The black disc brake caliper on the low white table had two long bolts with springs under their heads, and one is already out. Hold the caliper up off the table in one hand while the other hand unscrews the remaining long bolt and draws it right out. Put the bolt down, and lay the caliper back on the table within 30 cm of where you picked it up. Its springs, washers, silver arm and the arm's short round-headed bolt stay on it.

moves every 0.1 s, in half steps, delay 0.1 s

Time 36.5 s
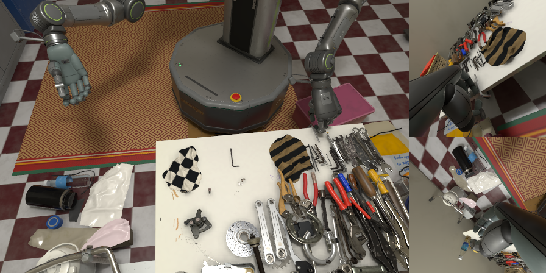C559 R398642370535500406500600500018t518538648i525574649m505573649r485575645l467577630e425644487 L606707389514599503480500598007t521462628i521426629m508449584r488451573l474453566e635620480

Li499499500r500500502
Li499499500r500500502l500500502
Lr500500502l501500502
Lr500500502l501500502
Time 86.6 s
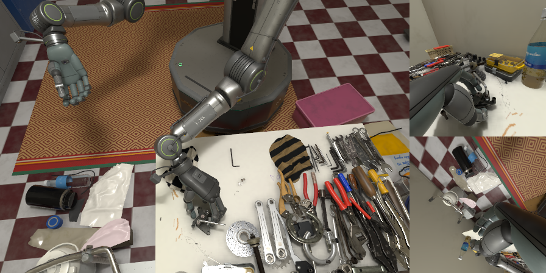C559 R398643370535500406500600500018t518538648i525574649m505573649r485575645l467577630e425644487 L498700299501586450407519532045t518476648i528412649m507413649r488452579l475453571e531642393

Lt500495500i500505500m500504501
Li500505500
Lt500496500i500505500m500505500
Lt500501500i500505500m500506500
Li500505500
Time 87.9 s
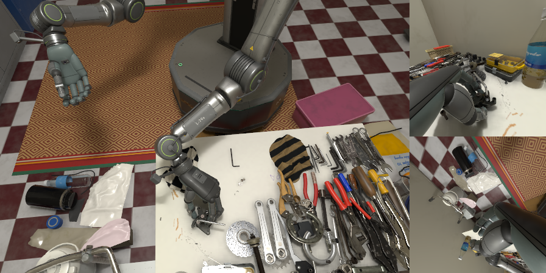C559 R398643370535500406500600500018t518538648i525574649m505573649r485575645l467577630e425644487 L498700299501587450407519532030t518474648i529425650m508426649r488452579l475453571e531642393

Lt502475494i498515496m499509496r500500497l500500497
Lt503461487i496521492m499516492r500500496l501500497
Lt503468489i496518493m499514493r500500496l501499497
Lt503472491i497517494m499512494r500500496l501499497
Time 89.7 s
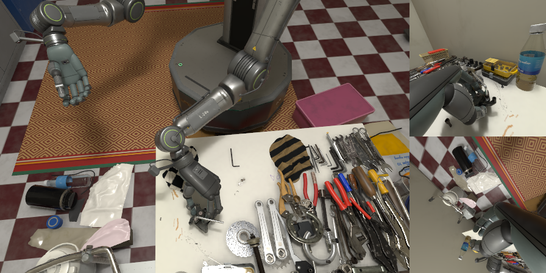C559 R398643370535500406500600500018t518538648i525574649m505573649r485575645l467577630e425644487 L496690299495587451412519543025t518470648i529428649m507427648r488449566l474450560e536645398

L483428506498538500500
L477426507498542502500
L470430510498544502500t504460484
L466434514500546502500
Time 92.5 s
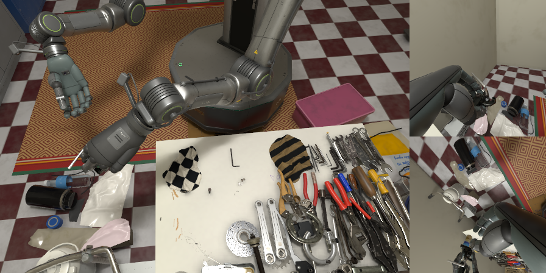C559 R401645360537500407500600500018t518538648i525574649m505573649r485575645l467577630e427642477 L431643324453587515561519577025t517470648i527427649m508427648r488449566l474450560e533639384

R518510444500498500500 L443484533502522500500
R517508446 L449490536
R513508461 L466496526
L482500516
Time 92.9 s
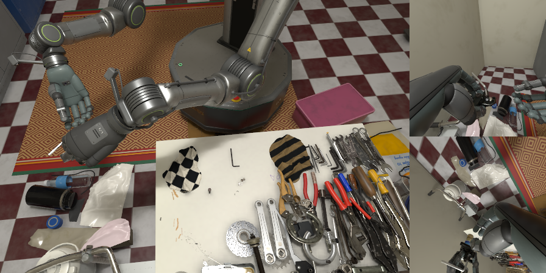C559 R403646351538500408500600500018t518538648i525574649m505573649r485575645l467577630e429639470 L422640329456587523572519567025t517470648i527427649m508427648r488449566l474450560e526634381

R505502493
hold
hold
hold
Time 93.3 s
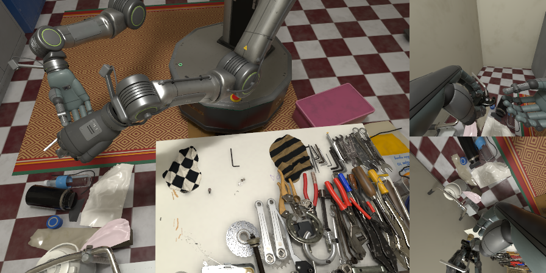C559 R404646348538500408500600500018t518538648i525574649m505573649r485575645l467577630e429638468 L419641331456587523572519567025t517470648i527428649m508427648r488449566l474450560e524634382

hold
hold
L502498500
L502496500
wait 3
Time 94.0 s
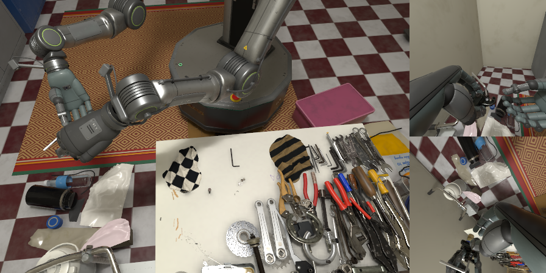C559 R404646348538500408500600500018t518538648i525574649m505573649r485575645l467577630e429638468 L419640331456587523572519567025t517470648i527428649m508427648r488449566l474450560e524634382

hold
R506500483500496500500
R511500465500492502500
R515498450500488502500
R517498446500488502500 Li498521492m499516493
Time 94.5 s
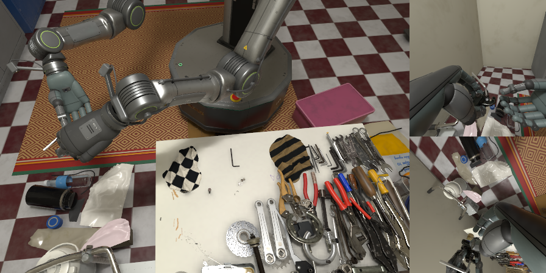C559 R405646345540500408500600500018t518538648i525574649m505573649r485575645l467577630e429637466 L419640331456587523572519567025t517470648i527428649m508427648r488449566l474450560e524634382

R517500452
R515500462
R514500470
R513500476
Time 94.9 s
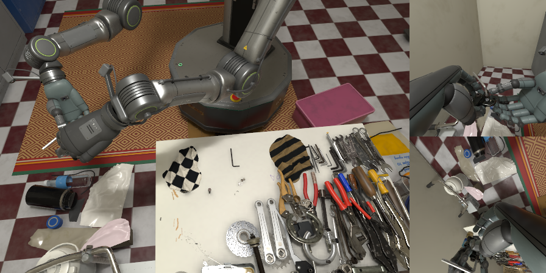C559 R408646337544500410500600500018t518538648i525574649m505573649r485575645l467577630e428632458 L419640331456587523572519567024t515469647i530428649m508427649r488449566l474450560e524634382

R513500476 Lt506461484i495519492m499518491
R513500478
R510500483
Lt506461485i496521492
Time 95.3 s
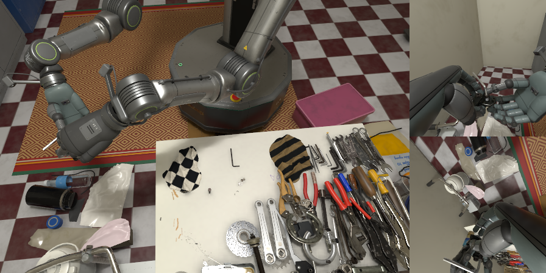C559 R409646335544500410500600500018t518537648i525574649m505573649r485575645l467577630e429631456 L420640330456587523572519567024t516469647i528427649m508427649r488449566l474450560e524634382

hold
hold
hold
R504504501
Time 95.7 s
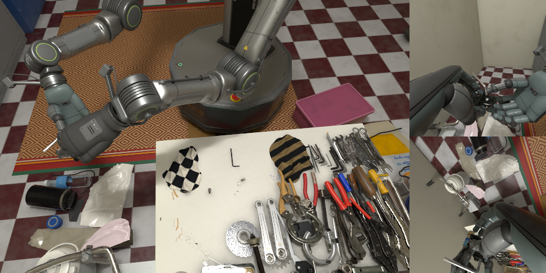C559 R409646334544500410500600499018t518537648i525574649m505573649r485575645l467577630e429631456 L420640330456587523571519567024t517469647i528427650m508427648r488449566l474450560e524634382

R504506503
R504508501t500501499
R506506497
R507504495
Lt506461485
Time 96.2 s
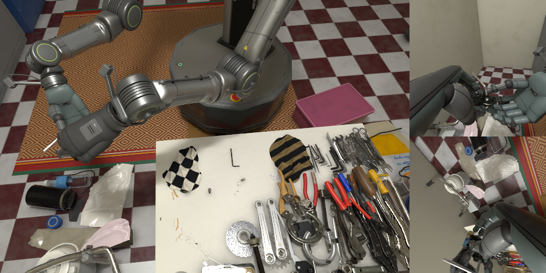C559 R409647334544499410500600499020t518536648i525574649m505573649r485575645l467577630e429631456 L420640330456587523572519567024t517469647i528427650m508427648r488449566l474450560e524634382

Rt499504500
hold
hold
Rt499505499
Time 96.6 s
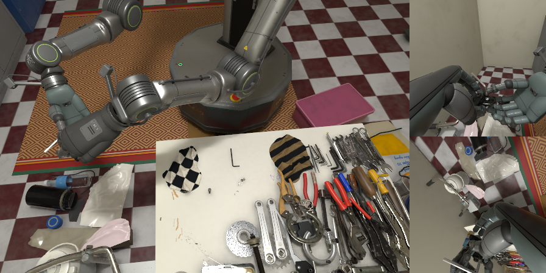C559 R410647334544499410500600499020t518536648i525574649m505573649r485575645l467577630e429631456 L420640330456587523571519567024t518469647i528427650m508427648r488449566l474450560e524634382

hold
R506500501498510500500
R505500505494518497500t498505499
R507500507490526497500
R510502503490530497500
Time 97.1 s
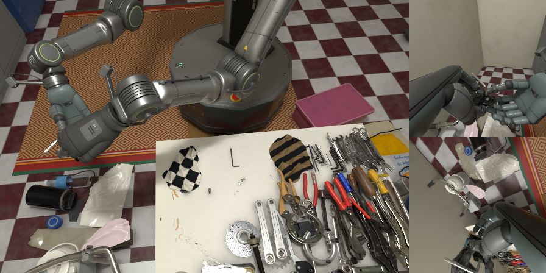C559 R410647334539497408501600497018t518538648i525574649m505573649r485575645l467577630e433634458 L420641331456587523572518567024t518469647i528427650m508427648r488449566l474450560e524634382

R512504500490532497500
R513502496492532497500t500503499
R511502495494524499500
hold
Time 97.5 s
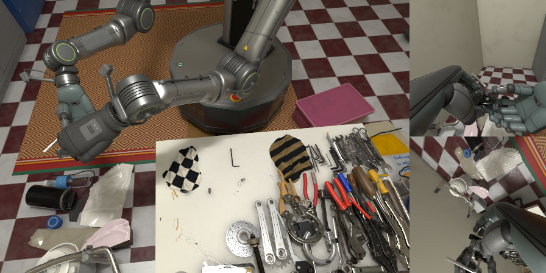C559 R410647334526493404502600493017t517539648i525574649m505573649r485575645l467577630e440638460 L420640330456587523572519567024t518469647i528427650m508427648r488449566l474450560e524634382

hold
hold
Rt501502500
hold
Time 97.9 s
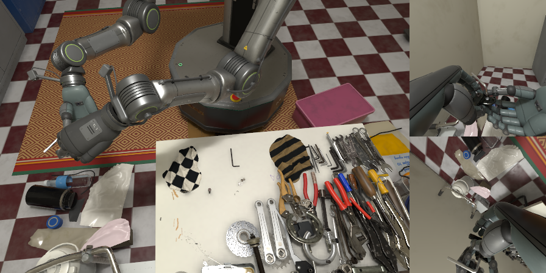C559 R410647334520491402501600491017t517539648i525574649m505573649r485575645l467577630e443639461 L420640330456587523571519567024t518469647i528427650m508427648r488449566l474450560e524634382

R502500498m500498500r500498500l500498500
Rt501505500i500496500m500494500r500495500l500495500
R500496498r500495500l500495500
R500494498t500505500i500496501m500494500r500494500l500495500
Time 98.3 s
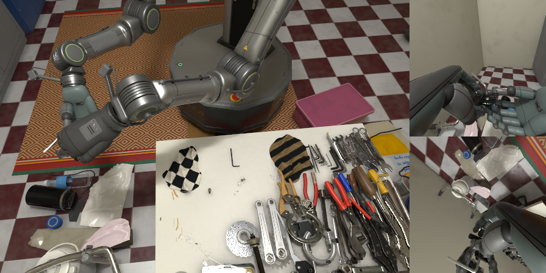C559 R410646334520491402501600491013t517539648i525572649m505569649r485571645l467573630e443639461 L420640330456587523571519567024t518469647i528427650m508427648r488449566l474450560e524634382

R500494500t500506499i500496500m500494499r500495500l500495500
R500494498t501506500i500495500m500494500r500494500l500495500
R500494498t501501500i500494500m500499500r500494500l500495500
Ri500495500m500500499r500499500
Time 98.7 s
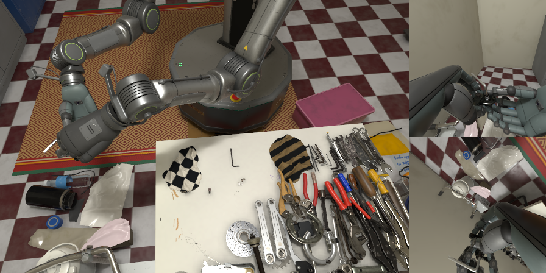C559 R410646335520491402501600491006t517542649i525566650m505565650r485564646l467566630e443639461 L419640330456587523571519567024t519469647i528427650m508427648r488449566l474450560e524634382

Rt501511497i500496499m500495498r500497499l501496500
Rt503527490i499490495m501491496r501495498l501496500
Rt505541481i499482491m501488494r501494497
Rt506545478i498480490m501487494r501493497
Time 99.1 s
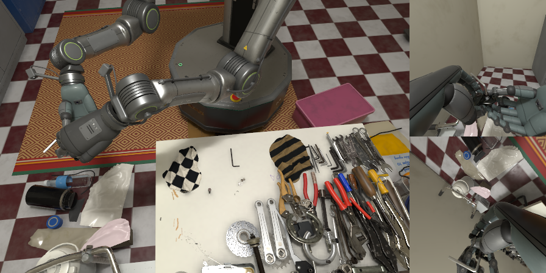C559 R410645335520491402501600491003t517543648i525564649m505564650r485564645l467562630e443639461 L419640330456587523571519567024t519469647i528426650m508427648r488449566l474450560e524634382

Rt506544478
hold
hold
Lt502471491i498517494m499513495
Lt500490497i500506498m499504498
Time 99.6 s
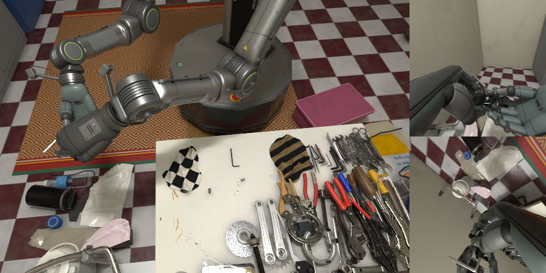C559 R410645335520491402501600491002t517544648i528563649m505564650r485564645l468561630e443639461 L419640330456587523572519567024t519469647i528427650m508427648r488449566l474450560e524634382

Lt500501500i500499500m500499500
hold
Li499500500
R502498498 L502502502t500501500i499500500m500499500
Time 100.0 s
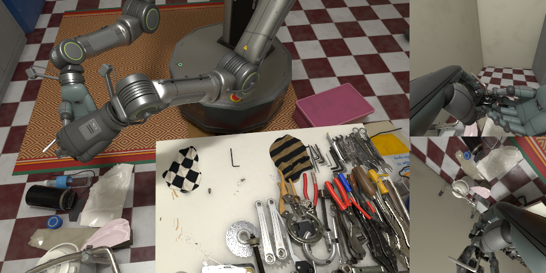C559 R410645334520491402501600491002t517544648i528563649m505564650r485564645l468561630e443639461 L419640330456587523572519567029t519471648i528424650m508425648r488449566l474450560e524634382

Lt500502500i500498500m500497500
Lt500504500i500496500m500496500
L502502500502502502500t500503500i500496499m501496500
Rt506542478i495479489m501487493r501492497 L504504499508502513500t500501500
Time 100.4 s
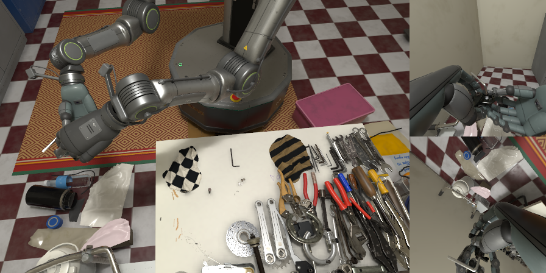C559 R410645334520491402501600491002t518544648i528564649m505564650r485564645l468561630e443639461 L419640331456587523572519567033t519473648i527422650m507423648r488449566l474450560e524634382

L507504495515502524500t500499500i500500499
L509506493522502533500i500501500m500498500
L511506493523500537500t500499500
L509504495518500529500
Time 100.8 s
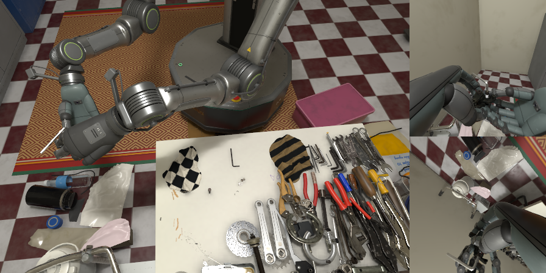C559 R410645334520492402501600492001t519546648i525566649m506564650r485561645l468561630e443639460 L419640331448580529571522567036t519474648i527420649m508421648r488449566l474450560e528635381

L506504497
Li500502500
Lt499499501i501502500m499498502r500503512l501503511
Rt504540480i498476489r501494497 Lt499495501m499502502
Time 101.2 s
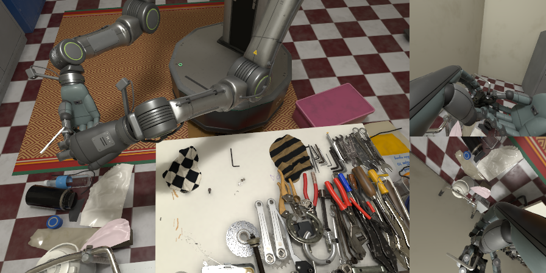C559 R410645334520492402501600492001t519546648i525566649m506564650r485561645l468561630e443639460 L420640330439571535568525569036t519473648i527419650m508421647r488449566l474450560e532637381

Lt499495500
Lt500493499m500504500r500500503
Lt500498499m500505500
Lt500491498i499507498m500503499l500500499
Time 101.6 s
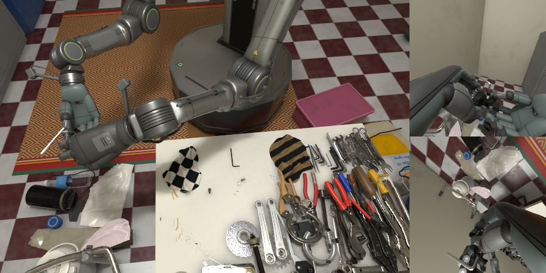C559 R410645334520492402501600492001t519546648i525566649m506564650r485561644l468561630e443639460 L420640330438571535568525569031t518470648i528419650m508423649r488452578l475453571e532637381

Lt502475493i498515496m499510496r500500497l500500497
Lt504461486i497521493m499516492l501500497
Lt504458483i497523492m499518491r500500496l501499497
Li497523492m499518492r500500497l501499497
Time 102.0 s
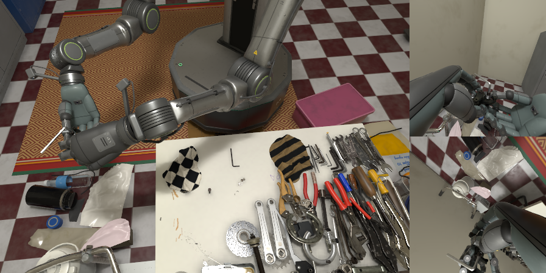C559 R410645334520492402501600491001t519545648i525565649m506564650r485562645l468561630e443639460 L420640330439571535568525569026t518467648i528421649m508425648r488452575l475453568e532637381

Lr500500497l501499497
Lr500500497l500500497
Lm499519491r500499497l500500497
Lr500499497
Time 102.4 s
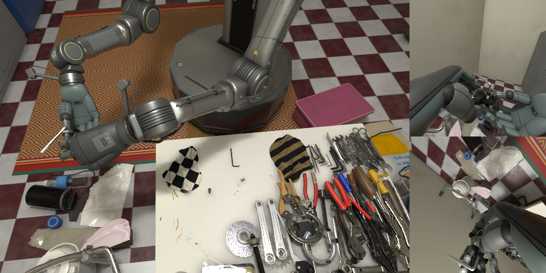C559 R410645334520491402500600491001t519545648i525565649m506564650r485562645l468561630e443639460 L420640330439571535568524569026t518466648i529422649m508425649r489452571l475452564e532637380

Lr500499497l500499497
R502500500500500498500t502531486i498482492m499490495r501494497
Rt500511497i499494498m500496499r501498499 Lr499499498
Rt500499500i501500500m501500500r501500500
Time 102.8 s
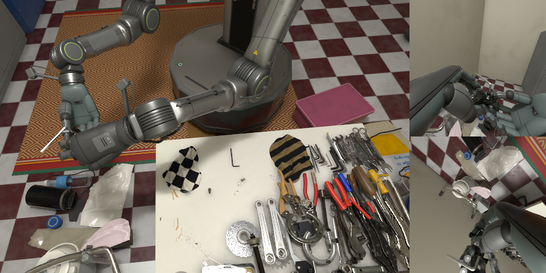C559 R410645334520491402501600491002t518545648i524565649m505564650r484562645l468561630e443639460 L420640330439571535568524569026t518467648i529422649m509425648r489451568l474451561e532637380

Ri501501500m501501500r500501500l500501500
Rt500500499l500502500 Lt505462485i497520493m498518492r500498499l500499499
Ri500501499m500501499r500500499l500502500 Lt504469489i497516495m498514494r500498498
Rt500498500i500503500m500502500r500502499l500504500 Lt504471490
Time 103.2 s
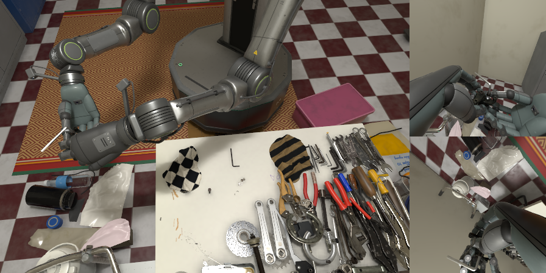C559 R410645334520491402501600491006t518542648i525567649m507566650r484565645l468562630e443639460 L420640330439571535568525569025t517467648i529422649m508425649r488449567l474451560e532637380

Rt500495500i500507500m500507499r500506500l500507500 Li498516495
Rt500496500m499507499r500507499
Rt500498500i500502500m499504499r500506500l500508500
Rm499500500l500507500
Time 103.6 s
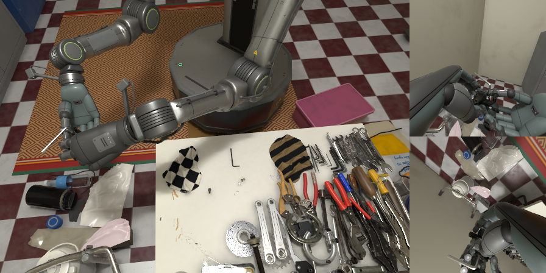C559 R410645334520491402501600491017t518538648i525573649m506573649r485571644l468569630e443639460 L420640330439571535568525569026t517467648i529422649m508425649r488449566l474450560e532637381

R502504500t500501500m499499500
R502506500
R502506500r501500500
hold
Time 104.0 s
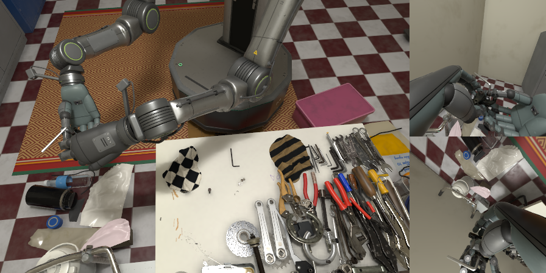C559 R410645334520491402501600491015t518539648i525572649m505573649r485573645l468575630e443639460 L420640330439571535568525569026t517467648i529422649m508425649r488449566l474450560e532637381

hold
hold
R498502500498488498500
R494502497498476498500 Lt505470490
R491502493496468497500
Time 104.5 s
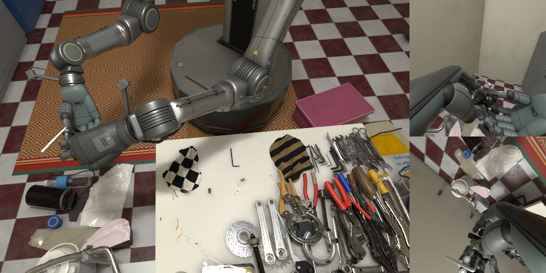C559 R410646334524491403503600491015t518539648i525572649m505573649r486573645l468575630e440638460 L420640330439571535568525569026t517467648i529422649m508425648r488449566l474450560e532637381

R493500491496468499500
R497500492496474499500
R499498494498482502500
R501500494
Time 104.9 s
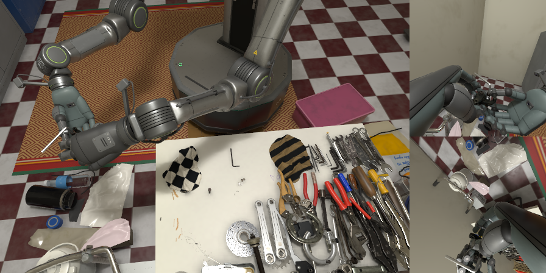C559 R410646333538489408505599490015t518539648i525572649m505573649r486573645l468575630e432634458 L420640330439571535568525569026t517467648i529422649m508425648r488449566l474450560e532637381

hold
hold
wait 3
Rt500501500i500499500m500499500r500498500l500498500
R502500500t500505500i500496500m500495500r500495500l500495500
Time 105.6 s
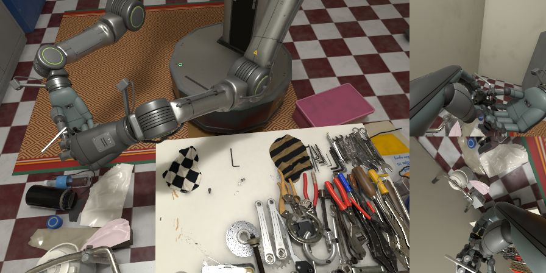C559 R410646332540489409504599490015t518539648i525572649m505573649r486573645l468575630e431633458 L420640330439571535568525569026t517467648i529422649m508425648r488449566l474450560e532637381

Ri500496500
R502498500t499500500i500495500m500495500r500495500l500495500
Ri500495500m500495500r500495500l500495500 Lt506470489
R502500500i500495500m500495500r500495500l500495500
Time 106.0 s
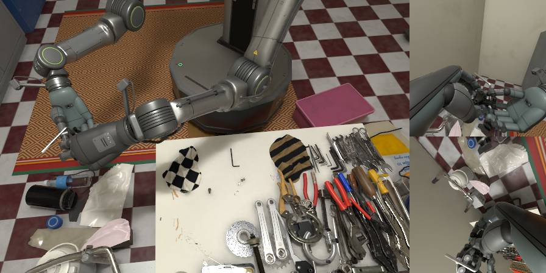C559 R410646333540489409504599490008t518541648i525567649m505567649r486567645l467569630e431633458 L420640330439571535568525569026t517467648i529422649m508425648r488449566l474450560e532637381

Ri500495500m500495500r500495500l500495500
Rt501508498i499496499m500498499r500495500l500496500
Rt503525491i499490495m500496497
Rt505538483i498483491m501492495r500495498
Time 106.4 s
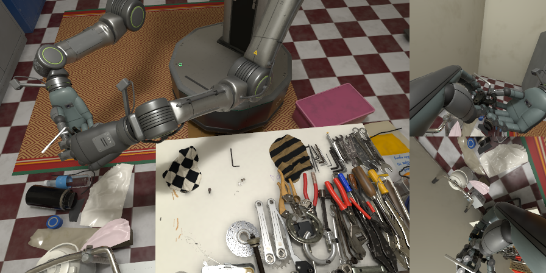C559 R410646333540489409504599490004t518541648i525564650m505563649r485562645l467563630e431633458 L420640330439571535568525569026t518467648i529422649m508425648r488449566l474450560e532637381

Rt505540480i498479489m501490494r501493497
Rt505539481i499478490m501489494r501492496l500499500
hold
R500498502t504538481
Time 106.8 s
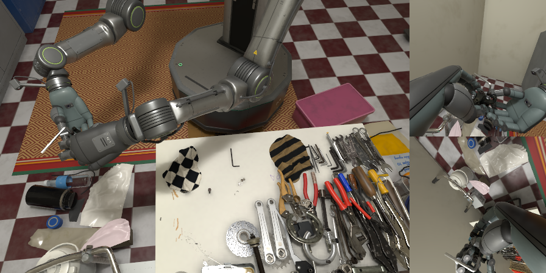C559 R410646332540489409504599490001t518545647i521564649m505563648r485561645l467562630e431633458 L420640330439571535568525569026t520467648i529422650m507426648r488449566l474450560e532637381

Ri502477489 Lt503466488i497519494m499514494
Lt503462485i497521493m499515493
Lt503459483i496523492m499517492
hold
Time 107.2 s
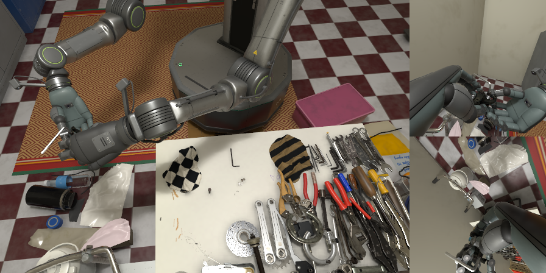C559 R410645333540489409504599490001t519545647i523564649m505563648r485561645l467562630e431633458 L420640330439571535568525569025t520467648i529422650m507426648r488449566l474450560e532637380

hold
Lt501478494i499512497m500509497
Lt500501500i501500500m500501500
Rt502538482m500489495 Lm500499500
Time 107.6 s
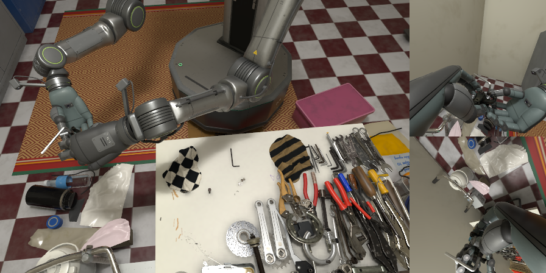C559 R410645333540489409504599490001t519545647i524564649m505563648r485561645l467562630e431633458 L420640330439571535568525569026t520467648i528421650m508425649r488449566l474450560e532637380

Li500499500
Lt500500499m500499500
Lt500501500i500500499m500499500
Lt500504500i500496499m500494500r500500501
